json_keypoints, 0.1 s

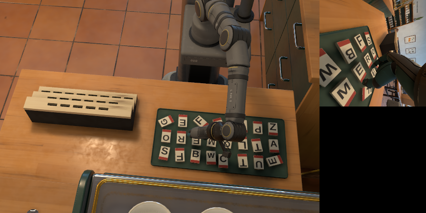R 523 -12 47, -42 -1 -91, 1 -100 0, 25, tips 13 14 104, 12 65 105, 5 37 63. Base. Camera 1171 -79 1334, -51 -6 -86, -10 99 -1
{"arm": {"points": [573.7, -10.7, 155.9, 522.7, 10.5, 47.1, 523.4, -34.0, 47.3], "thumb": [12.7, 13.7, 104.3], "index": [12.4, 65.1, 105.1], "middle": [5.2, 36.5, 62.7]}, "base": [0.0, 0.0, 0.000]}

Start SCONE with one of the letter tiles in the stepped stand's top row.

{"arm": {"points": [573.9, -10.0, 155.6, 522.8, 11.8, 46.7, 523.5, -33.9, 46.9], "thumb": [12.7, 12.1, 104.3], "index": [12.4, 66.6, 105.1], "middle": [5.2, 36.6, 62.9]}, "base": [0.1, 0.1, 0.000]}
